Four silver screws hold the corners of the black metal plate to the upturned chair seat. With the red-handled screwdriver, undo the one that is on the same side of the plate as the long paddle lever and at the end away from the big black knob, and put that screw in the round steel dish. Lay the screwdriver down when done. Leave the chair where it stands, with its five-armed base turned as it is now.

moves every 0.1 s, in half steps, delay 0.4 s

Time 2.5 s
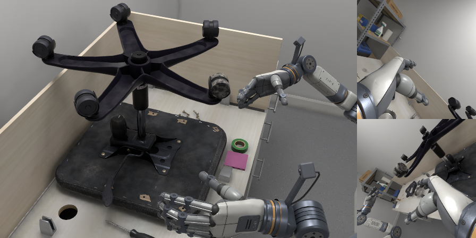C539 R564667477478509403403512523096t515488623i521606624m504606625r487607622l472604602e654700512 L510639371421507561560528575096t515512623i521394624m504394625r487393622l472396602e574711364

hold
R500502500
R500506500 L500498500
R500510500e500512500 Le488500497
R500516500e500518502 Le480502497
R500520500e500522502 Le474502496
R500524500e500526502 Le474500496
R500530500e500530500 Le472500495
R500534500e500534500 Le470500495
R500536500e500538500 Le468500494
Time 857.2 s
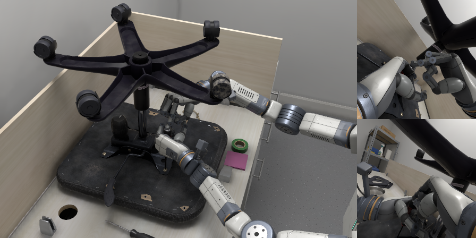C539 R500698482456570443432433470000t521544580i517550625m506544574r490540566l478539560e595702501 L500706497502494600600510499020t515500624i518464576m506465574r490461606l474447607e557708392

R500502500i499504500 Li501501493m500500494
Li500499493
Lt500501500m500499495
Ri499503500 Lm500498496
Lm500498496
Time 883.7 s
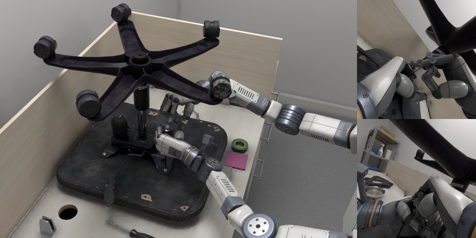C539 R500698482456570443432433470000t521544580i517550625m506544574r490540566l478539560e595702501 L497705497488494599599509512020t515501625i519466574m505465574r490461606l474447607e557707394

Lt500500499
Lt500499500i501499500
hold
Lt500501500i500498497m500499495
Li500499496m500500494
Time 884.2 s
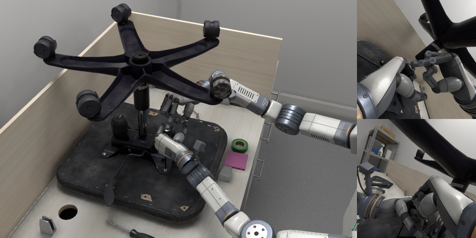C539 R500698482456570443432433470000t521544580i517550625m506544574r490540566l478539560e595702501 L500706497506494600599509495020t515500625i519466574m505465574r490461606l474447607e556707391

Ri499504500 Lt500499500i500499496m500499495
Lt500499500i500498497m500498496
Li500498497
Li499498497m500498497
Ri499503500 Lt500501500i499498497m500498497
Li500498497m501498497
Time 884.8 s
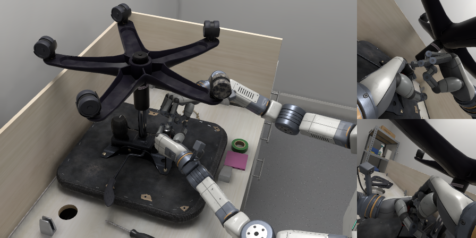C539 R500698482456570443432433470000t521544580i517550625m506544574r490540566l478539560e595702501 L500706497505494600599509495021t515500624i520464570m505464568r490461606l474447607e556707391

Lt500501500i501498497m501497497
Li501498497
Lt500499500i502498497
Lt500502500m499497499
Lt500501500i501498497m499496500
Ri500501500 Lt500499500i500498497m498496500
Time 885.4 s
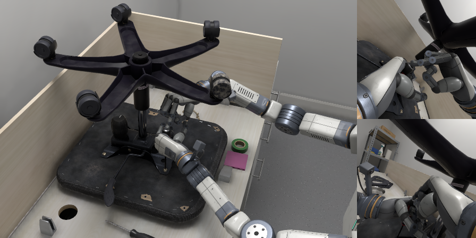C539 R500698482456570443432433470000t521544580i517551625m506544574r490540566l478539560e595702501 L500706497505494600599509495025t515501624i520460566m506462565r490461606l474447607e556707392

L496500499500490500500t500499500i499498497
L492500500500478500500
L489500502500474500500
L485502501500466502500
Ri499501500 L476502498500446500500
L472502495498434500500
L477504494498440500500
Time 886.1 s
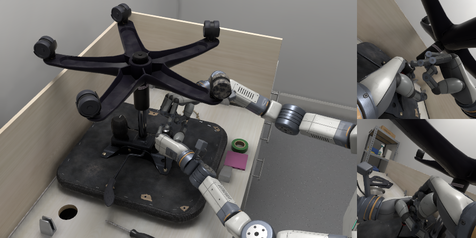C539 R500698482456570443432433470000t521544580i517551625m506544574r490540566l478539560e595702501 L499706497497494600600509503025t515500625i520460565m504460565r490461606l474447607e557708392

L481504493500452500500
L485504492500464500500
L493502496500480500500
hold
Ri499503500 Lt500502500i500498499m501499498
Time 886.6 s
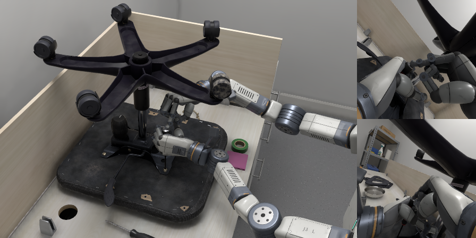C539 R500698482456570443432433470000t521544580i517550625m506544574r490540566l478539560e595702501 L492706496453495588587509548025t515501625i520460565m504460565r490461606l474447607e564707406

Lt500500499m503499497
Ri499503500 Lt500499500i500502503m501501504
Ri499503500 L500502500m500500507
Ri499504500 Lt500502500i500502503m498499507
Li500502503m498499508
Lt500500499m498501505
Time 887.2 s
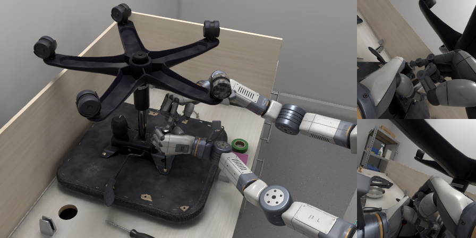C539 R500698482456570443432433470000t521544580i517549625m506544574r490540566l478539560e595702501 L489706494438495578578509562026t515502624i520459565m505461565r490461606l474447607e571704416

Lt500498500i500502502m499503501
Li500503502m500503498
Ri499505501 Lt500500501i499503501m501502497
Lt500501500i499503501
Lt500499500i498502502
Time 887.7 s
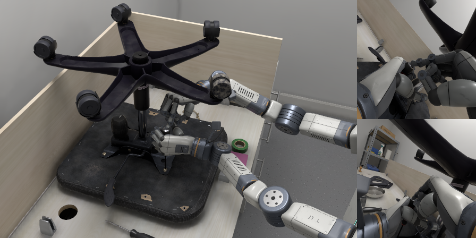C539 R500698482456570443432433470000t521544580i517550625m506544574r490540566l478539560e595702501 L489706494439495579578509562025t515502624i520463570m504461575r490461606l474447607e570704416

Lt500499500i499501503
Li499500504
Li501499503
L501500502500506500500i502498501
L507500506500522500500i502498498
L513498505500538500500i502499497
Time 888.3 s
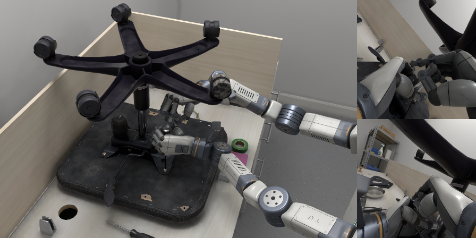C539 R500698482456570443432433470000t521544580i517550625m506544574r490540566l478539560e595702501 L489706494439495579578509561019t515500624i519467574m504464572r490461606l474447607e570704416

L521498505502556500500i501500495e446512411
L527498507501568502500i500501495
L524500504500558500500i498502495
L518500502498538500500i497503498
L512500501500528500500t500501500i497502501
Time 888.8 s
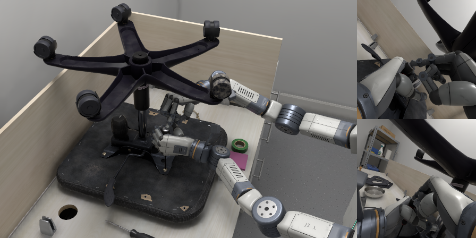C539 R500698482456570443432433470000t521544580i517551625m506544574r490540566l478539560e595702501 L491706496451495587587509549020t515500625i521465575m504464572r490461606l474447607e564707407

L510500500500524500500t500501500i498501504e497504489
L506502499500516500500t500499500i499498507e498498493
L502500500t500499500i501498507
Li503497505
Li503497502
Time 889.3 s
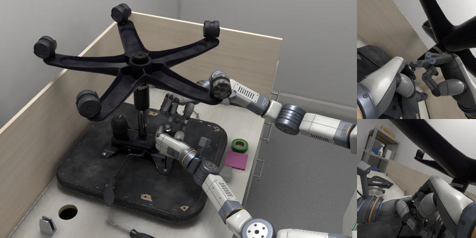C539 R500698482456570443432433470000t521544580i517550625m506544574r490540566l478539560e595702501 L499705497495494600599509506019t515500625i518467570m504464572r490461606l474447607e557708392

L500500500500500500500t500501500i502499497m501499495
Li500501495
Lt500500499i499501494m501499495
Lt500499500i499500495m501499495
Li498500494m501499494
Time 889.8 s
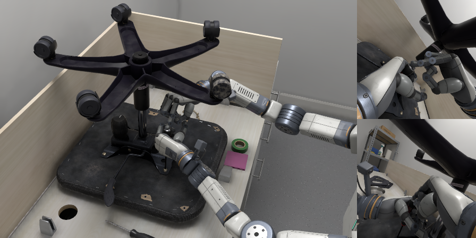C539 R500698482456570443432433470000t521544580i517551625m506544574r490540566l478539560e595702501 L500705497502494600600509498020t515500625i520464578m504464572r490461606l474447607e557708391

Lt500501500i498500494m501499494
Li499500494m500499494
Ri499503500 Lt500500499i500499496
Lt500499500i502498498m499498497
Li503496500m499497499
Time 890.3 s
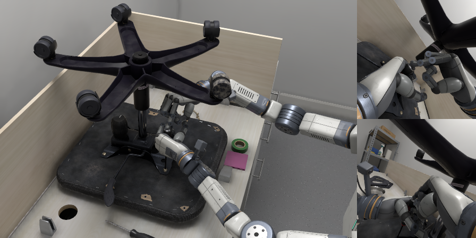C539 R500698482456570443432433470000t521544580i517551625m506544574r490540566l478539560e595702501 L500705497502494600600509498020t515500624i519464571m506464568r490461606l474447607e557708391

hold
hold
hold
L498500500500498500500
L494500501500486500500
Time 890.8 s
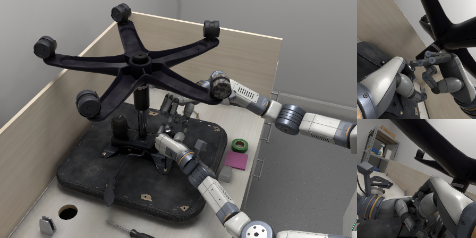C539 R500698482456570443432433470000t521544580i517551625m506544574r490540566l478539560e595702501 L500705497502494600600509498021t515499624i521463568m505464566r490461606l474447607e557708391

Ri499502500 L487502501500474500500
L481502502498458500500
L471502499498438500500
L470504495498432500500
L477504492499442498500
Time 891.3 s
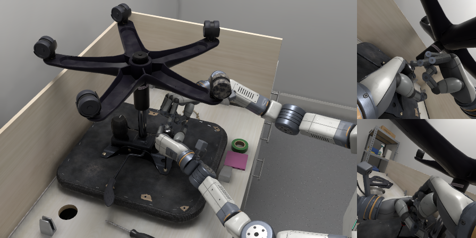C539 R500698482456570443432433470000t521544580i517551625m506544574r490540566l478539560e595702501 L499705497496494600599509505021t515499624i521462568m505464567r490461606l474447607e557707393

Ri500501500 L481504493500452498500
L487504495500466500500
L497504497500484500500
hold
Ri499503500
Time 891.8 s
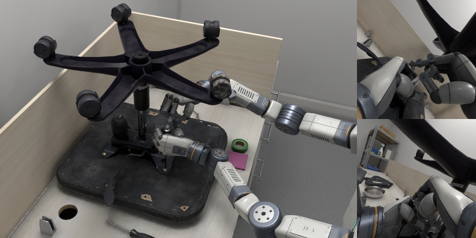C539 R500698482456570443432433470000t521544580i517551625m506544574r490540566l478539560e595702501 L491706495448495585585509552021t515499624i521462568m505464567r490461606l474447607e567705411

hold
Lt500502500i500502503m500501506
Lt500501500m500499507
Ri499504500 Li500501504m500499508
Li500501504m500501505
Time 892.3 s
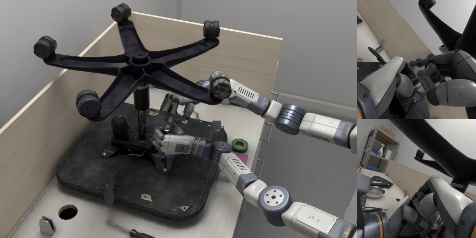C539 R500698482456570443432433470000t521544580i517550625m506544574r490540566l478539560e595702501 L489706494438496579578509562021t515499624i521462568m505463567r490461606l474447607e570704416

Lt500502500i499501502m500503502
Lt500501500i499502501m500502499
Lt500499500
Ri499504501 Li499501500m501500499
hold
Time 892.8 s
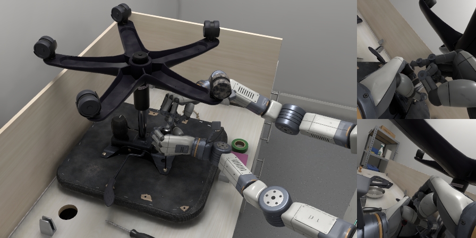C539 R500698482456570443432433470000t521544580i517550625m506544574r490540566l478539560e595702501 L489706494438495579578509562021t515500624i521464573m505464576r490461606l474447607e570704416

Ri499504501 Lt500501500
Ri499505501
Lt499500500
Ri499504500 Lt500499500
L501500502500508500500
L509498506500524500500
L513498505500538500500t500501500e450512426
L521498507502556500500t500501500e448504411
L527498507502570500500
